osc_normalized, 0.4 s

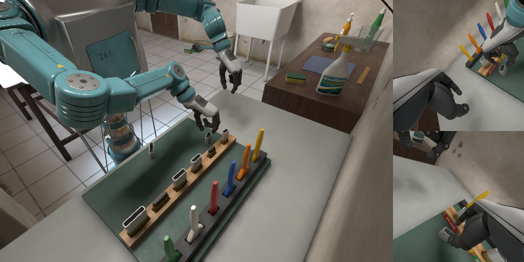R 490 -1 80, 6 1 -100, 100 6 6, 16, tips 15 25 124, 15 69 126, 6 44 74. L 501 166 158, 0 0 -100, -92 38 0, 14, tips 15 -26 124, 15 -68 125, 6 -43 74. Base. Camera 714 -502 562, -35 66 -67, 89 45 -3

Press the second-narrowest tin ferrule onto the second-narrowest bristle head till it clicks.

[0.000, 0.007, -0.062, 0.000, 0.000, 0.000, 0.67, 0.000, 0.000, 0.000, 0.000, 0.000, 0.000, 0.000, 0.000, 0.000, 0.000, 0.000, 0.000, 0.000, 0.000, 0.000, 0.70, 0.000, 0.000, 0.000, 0.000, 0.000, 0.000, 0.000, 0.000, 0.000, 0.000, 0.000, 0.000]
